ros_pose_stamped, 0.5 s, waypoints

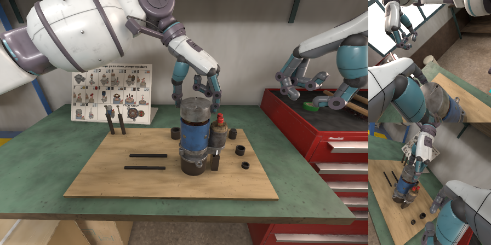R 569 -240 298, 0 0 -100, 85 53 0, 12, tips 24 36 134, 26 81 136, 9 54 93. L 663 -23 248, 0 0 -100, 34 94 0, 53, tips 22 -8 153, 21 -106 154, 9 -56 78. Base. Camera 257 2 436, 86 2 -52, 2 -100 0
right_pose: {position: {x: 0.5688, y: -0.2405, z: 0.2979}, orientation: {x: 0.483, y: 0.876, z: 0.001, w: 0.001}}
right_gripper: {position: 0.0117}
right_thumb: {thumb_x: 0.0242, thumb_y: 0.0355, thumb_z: 0.1335}
right_index: {index_x: 0.0260, index_y: 0.0813, index_z: 0.1357}
right_middle: {middle_x: 0.0088, middle_y: 0.0541, middle_z: 0.0929}
left_pose: {position: {x: 0.6632, y: -0.0232, z: 0.2483}, orientation: {x: 0.174, y: 0.985, z: 0.000, w: 0.000}}
left_gripper: {position: 0.0526}
left_thumb: {thumb_x: 0.0219, thumb_y: -0.0081, thumb_z: 0.1534}
left_index: {index_x: 0.0212, index_y: -0.1060, index_z: 0.1544}
left_middle: {middle_x: 0.0088, middle_y: -0.0561, middle_z: 0.0782}
base: {forward: 0.0000, left: 0.0000, turn_left: 0.000}

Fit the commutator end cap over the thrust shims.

right_pose: {position: {x: 0.5686, y: -0.2402, z: 0.2981}, orientation: {x: 0.483, y: 0.876, z: 0.001, w: 0.001}}
right_gripper: {position: 0.0119}
right_thumb: {thumb_x: 0.0243, thumb_y: 0.0351, thumb_z: 0.1333}
right_middle: {middle_x: 0.0088, middle_y: 0.0541, middle_z: 0.0930}
left_pose: {position: {x: 0.6635, y: -0.0228, z: 0.2443}, orientation: {x: 0.173, y: 0.985, z: 0.000, w: 0.000}}
left_gripper: {position: 0.0376}
left_thumb: {thumb_x: 0.0240, thumb_y: -0.0477, thumb_z: 0.1475}
left_index: {index_x: 0.0257, index_y: -0.0671, index_z: 0.1485}
left_middle: {middle_x: 0.0088, middle_y: -0.0561, middle_z: 0.0781}
base: {forward: -0.0001, left: 0.0000, turn_left: 0.000}
